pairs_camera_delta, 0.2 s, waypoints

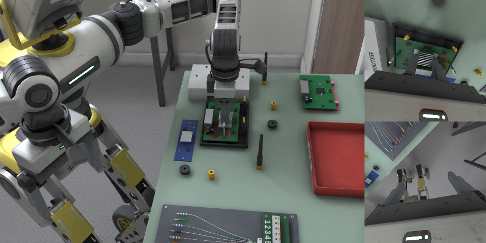R -186 106 678, 7 75 66, -56 58 -59, 110. L 112 -20 1051, 7 75 65, -14 66 -74, 33. Base. Camera 725, -7 -75 -66

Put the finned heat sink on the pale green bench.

L: position x=-1 y=-10 z=-9 grip=-6 | base forward=+0 left=+0 turn_left=+0.0
